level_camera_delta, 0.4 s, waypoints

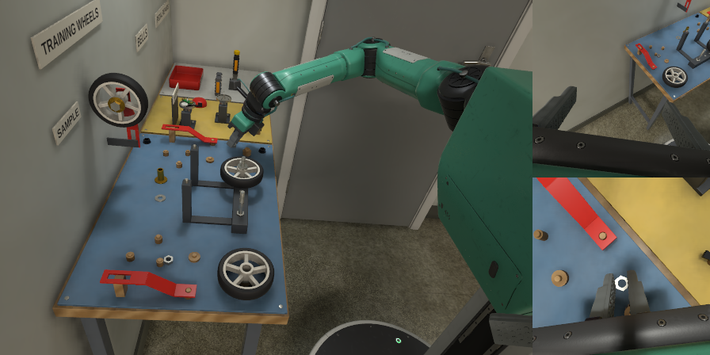R -28 556 888, -37 91 20, 49 1 87, 16. L 171 205 83, -72 59 37, 56 18 81, 110. Base. Camera 1413, 8 61 79, 99 -13 0

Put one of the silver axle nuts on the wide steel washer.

R536417386500490500484 L500500500500500500500 B500500500
